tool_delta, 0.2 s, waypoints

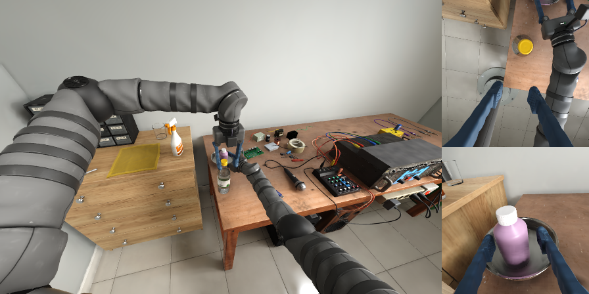R 22 621 688, -55 31 78, 82 0 58, 76. L 25 402 408, 0 100 0, 97 0 23, 47. Camera 679, 0 62 79, 100 0 0

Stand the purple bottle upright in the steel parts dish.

R500498450500500500500 L500500500
